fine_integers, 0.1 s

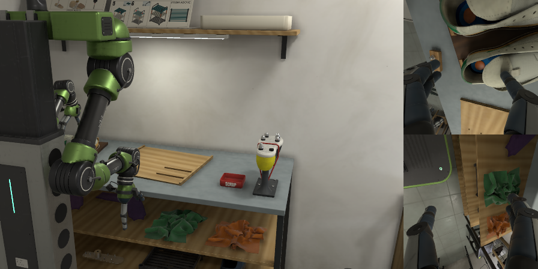R 181 -220 769, 37 0 -93, 93 0 37, 126, tips 0 -75 146, 12 74 147, -12 74 147. L 552 294 938, -24 4 -97, 96 -16 -24, 110, tips 0 65 145, 12 -63 146, -12 -63 146. Base. Camera -1053 -858 1498, 92 27 -29, 28 -96 1
18116,-22043,76905,20133,20112,3889,12610,0,-7491,14556,1151,7374,14670,-1152,7374,14670,55183,29394,93840,-22450,-19075,2329,11035,0,6476,14522,1152,-6268,14633,-1151,-6269,14634,0,0,0

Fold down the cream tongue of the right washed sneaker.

18104,-22040,76912,20123,20108,3873,12610,0,-7483,14560,1152,7360,14675,-1151,7360,14675,54990,29269,93569,-22451,-19067,2352,10970,0,6376,14522,1151,-6301,14627,-1152,-6302,14628,-4,24,2
